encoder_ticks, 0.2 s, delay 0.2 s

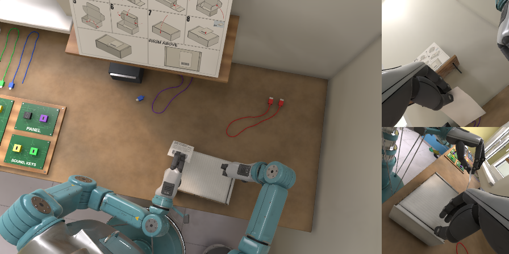R joints 68 0 -40 39 71 -94 -91, 540 -39 126, 0 -1 -100, -46 89 0, 20, tips 15 29 124, 21 64 125, 4 65 125. L joints 18 12 -63 113 -79 -97 73, 445 121 199, 71 41 -57, -49 -28 -82, 0, tips 15 -42 123, 21 -51 125, 5 -53 124. Torso joints 303. Base. Camera 367 -3 1286, 16 16 -98, 71 -70 0
2821,2050,1592,2497,2855,978,1014,20,15,29,124,21,64,125,4,65,125,2258,2180,1326,3334,1153,946,2873,0,15,-42,123,21,-51,125,5,-53,124,303,0,0,2048

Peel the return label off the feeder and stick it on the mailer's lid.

2821,2049,1592,2495,2855,979,1013,20,15,29,124,21,64,125,4,64,125,2329,2036,1303,3127,1162,949,2923,0,19,-56,117,20,-39,120,4,-49,122,304,0,0,2048
